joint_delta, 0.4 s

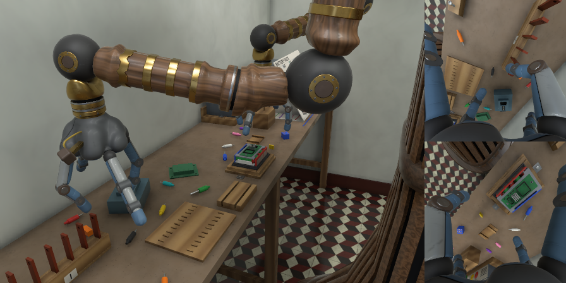R joints 77 46 -131 115 33 -83 60, 406 -194 130, 0 0 -100, 100 0 0, 151, tips 0 -87 182, 146 0 157, 0 83 182, -146 0 158. L joints 12 3 11 101 0 -103 -134, 523 419 158, 1 0 -100, 36 93 0, 71, tips 0 45 179, 146 0 158, 0 -45 179, -144 0 160. Torso joints 634. Base. Camera 34 820 513, 46 -80 -39, -88 -47 -5

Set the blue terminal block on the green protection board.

R500500500500500500500545t500477497i501500500m500526497r501500500 L500500500500500500500501t500500500i500500500m500499500r497500497 B500500500
